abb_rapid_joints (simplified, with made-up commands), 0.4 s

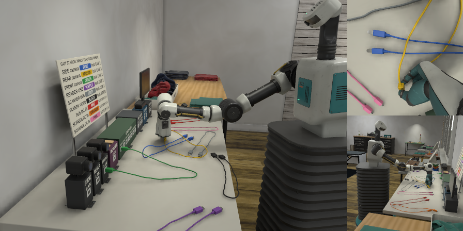R joints 58 3 43 -19 -95 -102, 610 -376 828, 10 -84 -54, -11 53 -84, 2, tips 15 34 124, 19 57 126, 7 45 63, -10 43 56, -22 42 51. Torso joints 283. Base. Camera 773 970 1325, -15 -95 -28, -99 15 2
MoveAbsJ [58.2,2.6,43.3,-18.9,-94.7,-102.3], v10, fine, tool0;
g_MoveTo 2.0;
Set_thumb [14.8,33.9,124.0];
Set_index [19.2,56.9,126.1];
Set_middle [6.6,44.8,62.7];
Set_ring [-10.3,42.6,56.1];
Set_little [-21.9,41.6,51.0];
Set_torso [282.8];
Set_base [0.0,0.0,0.0];

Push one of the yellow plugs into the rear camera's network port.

MoveAbsJ [58.7,2.2,42.1,-19.2,-94.2,-101.7], v20, fine, tool0;
g_MoveTo 12.5;
Set_thumb [14.8,26.6,124.3];
Set_index [14.7,65.8,125.6];
Set_middle [6.6,43.9,67.8];
Set_ring [-10.2,40.6,60.2];
Set_little [-21.9,41.6,54.0];
Set_base [-0.1,-0.1,0.0];
